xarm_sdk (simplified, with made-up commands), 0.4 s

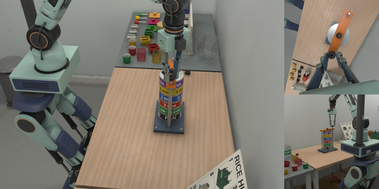R 552 -119 298, -1 1 -100, 79 61 0, 29. Base. Camera 568 -1011 934, -11 76 -64, 99 12 -2
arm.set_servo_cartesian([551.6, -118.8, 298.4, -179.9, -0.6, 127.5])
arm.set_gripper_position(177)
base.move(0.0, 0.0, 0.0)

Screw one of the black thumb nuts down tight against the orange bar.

arm.set_servo_cartesian([552.8, -120.3, 283.9, -180.1, 0.0, 127.5])
arm.set_gripper_position(2)
base.move(-0.1, 0.0, 0.0)
